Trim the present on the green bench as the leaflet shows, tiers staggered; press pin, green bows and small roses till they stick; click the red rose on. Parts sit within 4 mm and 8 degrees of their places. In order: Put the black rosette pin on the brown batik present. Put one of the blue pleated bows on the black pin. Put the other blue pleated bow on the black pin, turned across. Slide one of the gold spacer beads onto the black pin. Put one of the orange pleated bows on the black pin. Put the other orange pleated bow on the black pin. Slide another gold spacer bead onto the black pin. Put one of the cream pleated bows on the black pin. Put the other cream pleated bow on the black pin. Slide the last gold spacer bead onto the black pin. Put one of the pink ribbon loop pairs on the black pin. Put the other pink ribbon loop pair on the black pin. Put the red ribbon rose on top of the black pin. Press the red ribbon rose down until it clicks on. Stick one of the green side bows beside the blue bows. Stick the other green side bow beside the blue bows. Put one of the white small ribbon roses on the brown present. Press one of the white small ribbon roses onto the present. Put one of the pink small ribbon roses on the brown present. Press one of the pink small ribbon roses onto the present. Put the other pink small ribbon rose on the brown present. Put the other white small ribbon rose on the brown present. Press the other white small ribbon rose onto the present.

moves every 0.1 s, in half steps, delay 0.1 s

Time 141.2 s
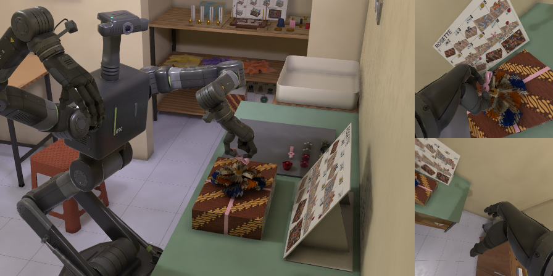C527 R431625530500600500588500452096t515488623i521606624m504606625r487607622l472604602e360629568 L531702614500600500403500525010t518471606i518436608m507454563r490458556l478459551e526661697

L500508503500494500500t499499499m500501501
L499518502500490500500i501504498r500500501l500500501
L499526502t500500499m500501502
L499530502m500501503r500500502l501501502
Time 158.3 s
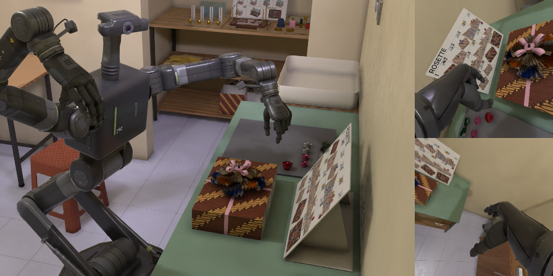C527 R431625530500600500588500452096t515488623i521606624m504606625r487607622l472604602e360629568 L563699649500600500450500587031t515485624i515423625m506456574r490460566l479461560e528668743

L553540565500444500500m500500501l500500501
L550548560501444498500m500500501r500500501
L545560554501444498500i500499500
L535570544500446500500l500500499
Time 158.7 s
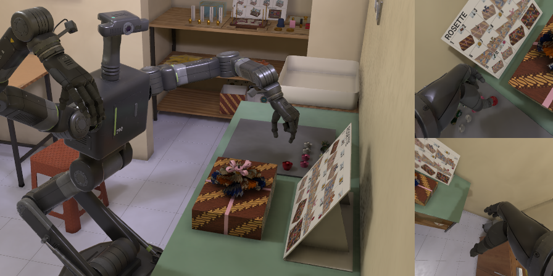C527 R431625530500600500588500452096t515488623i521606624m504606625r487607622l472604602e360629568 L573707662500600500421500562029t515484624i515422625m506456575r490460566l479461560e526669750

L525578534500446500500
L516578522500452500500
L507566510501468498500e505518486
L504550505e503512492
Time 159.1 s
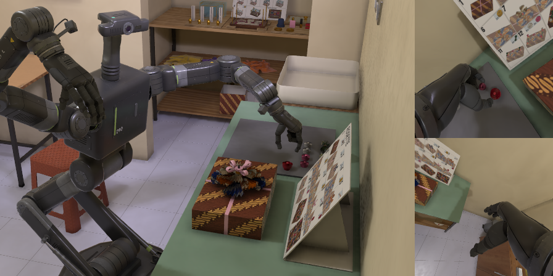C527 R431625530500600500588500452096t515488623i521606624m504606625r487607622l472604602e360629568 L579722669499600500405500530030t515484624i515422625m506456575r490460566l478461559e526674750

L499524502
L498510503
hold
hold
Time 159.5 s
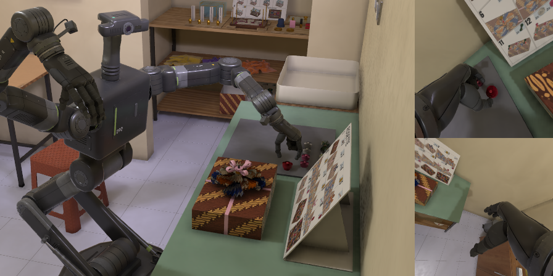C527 R431625530500600500588500452096t515488623i521606624m504606625r487607622l472604602e360629568 L580729669500600500403500524030t515484624i515422625m506456575r490460566l478461559e526676750

hold
hold
L500498500
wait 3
L497512500
L496528502
L496538502
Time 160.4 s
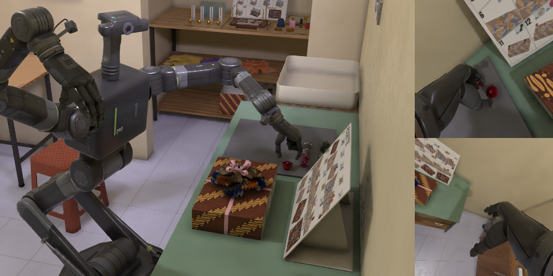C527 R431625530500600500588500452096t515488623i521606624m504606625r487607622l472604602e360629568 L580729669500600500403500524030t515484624i515422625m506456575r490460566l478461559e527676749

L500536503
L500528503
L499520502
hold
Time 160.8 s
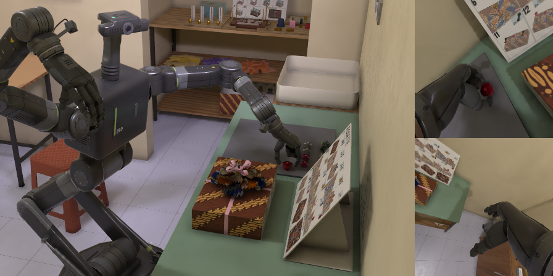C527 R431625530500600500588500452096t515488623i521606624m504606625r487607622l472604602e360629568 L579737669500600500403500524030t515484624i515422625m506456575r490460566l478461559e527680749

hold
hold
Lt500497500i500502500
Lt500491500i500508500
Lt500498500i500503500
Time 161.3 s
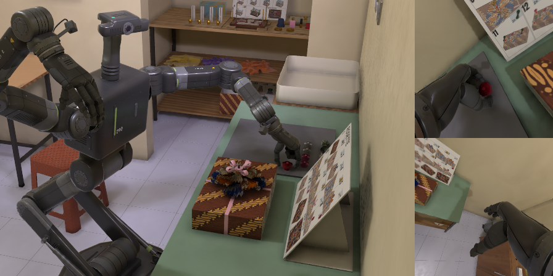C527 R431625530500600500588500452096t515488623i521606624m504606625r487607622l472604602e360629568 L579738669500600500403500524028t515483624i515423625m506456575r490460566l478461559e527680749

Lt500494499i500505499m500500499r500500499
Lt500499500i500501500r500499500
Lt500496500i500503500m500500501r500499500
Lt500499500i500501500m500500501
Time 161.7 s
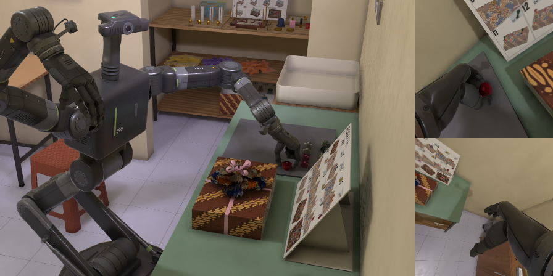C527 R431625530500600500588500452096t515488623i521606624m504606625r487607622l472604602e360629568 L579738669500600500403500524021t515478624i515428625m506456574r490460566l478461559e527680749

Lt501494499i501507499m500500498r500500498l501500499
Lt501489498i501511498m500500497r500500497l501500497
Li501511498m500500497
Lt501487497i501512497m500500497r500500497l501500497
Lm500500497r500500497
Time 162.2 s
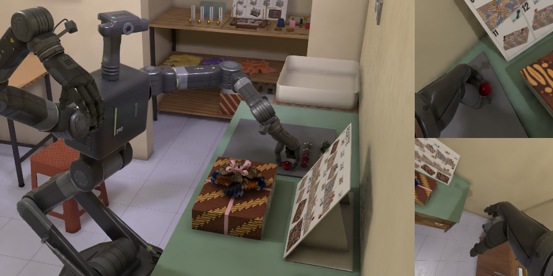C527 R431625530500600500588500452096t515488623i521606624m504606625r487607622l472604602e360629568 L579738669500600500403500524019t515477624i515430625m506456572r490459563l479461557e527680749

Lm500500497l501499498
L499484502m500500497r500500497l500500498
L499466502
L498440499m500500497r500499497l500500498
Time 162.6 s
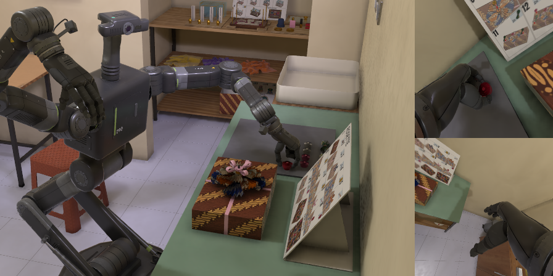C527 R431625530500600500588500452096t515488623i521606624m504606625r487607622l472604602e360629568 L579737669500600500403500524018t515476624i515430625m506456568r490459560l479460554e527680749

L494420495e501464496
L487402488m500500497r500499498e502456491
L481392478m500499498r499499498l500499499e502456487
L470394467e506456472
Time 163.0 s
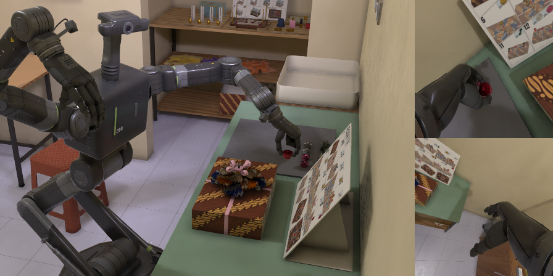C527 R431625530500600500588500452096t515488623i521606624m504606625r487607622l472604602e360629568 L578723668500600500403500524018t515476624i515430625m506456565r490459558l479460552e527674749

L461398455e506454465
L449406441t500488498m500499499r500499499l500499499
L442420434
L435434426
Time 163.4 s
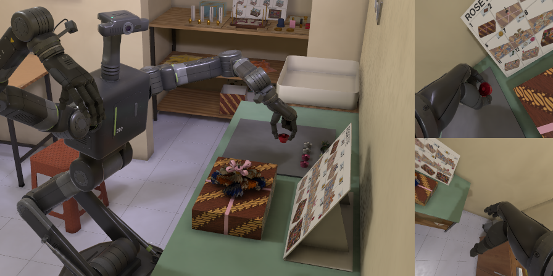C527 R431625530500600500588500452096t515488623i521606624m504606625r487607622l472604602e360629568 L571703660500600500403500524019t515476624i515430625m506455563r490458556l478459551e528665742

L431446423e504460428
L429458419e502464421
L424464415e498466416
L424476415e495474414
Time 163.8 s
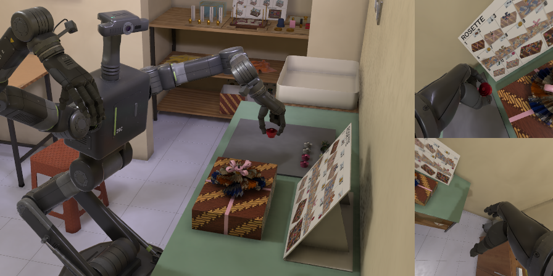C527 R431625530500600500588500452096t515488623i521606624m504606625r487607622l472604602e360629568 L559693646500600500403500524019t515476624i515430625m506455563r490457556l478459551e529658728

L423480412e490476407
L423488412e485480406
L425494416e481486408
L431504425e479492414
